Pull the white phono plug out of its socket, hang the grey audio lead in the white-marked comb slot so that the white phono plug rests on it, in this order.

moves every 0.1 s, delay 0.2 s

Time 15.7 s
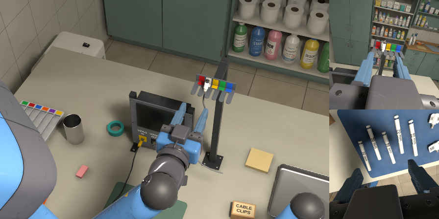C549 R582795382500600500589500454094e522759334 L519706430535500594594500465042e439758366

hold
hold
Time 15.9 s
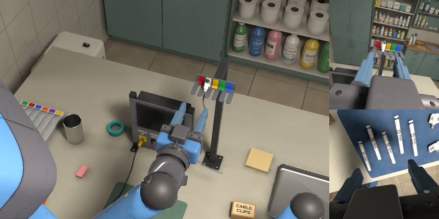C549 R582795382500600500589500454094e522759334 L519706430535500594594500465042e439758366

done
